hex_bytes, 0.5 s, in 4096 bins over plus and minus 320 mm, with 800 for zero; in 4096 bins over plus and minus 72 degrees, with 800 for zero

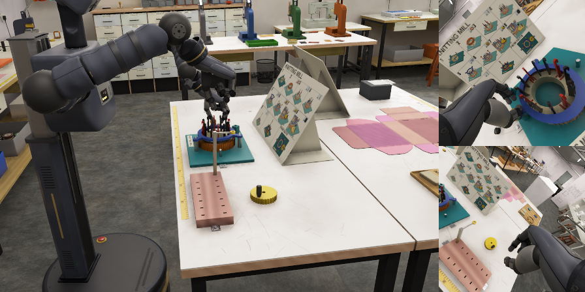R -12 312 946, 0 100 0, 92 0 38, 4, tips 15 33 125, 16 61 125, 6 43 74, -10 40 66, -21 39 59. L -33 548 1465, 1 100 -1, -100 1 7, 15, tips 28 -39 121, 23 -70 125, 7 -70 125, -10 -41 66, -22 -39 60. Base. Camera 629, -1 41 91, 100 3 0

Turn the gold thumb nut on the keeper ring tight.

7FD802801800800800F478008008008008008008008008008008008008008008007FC8137FE80980459BA9A7EE7DD7FB8008008008008008008008008008008008007FE800804
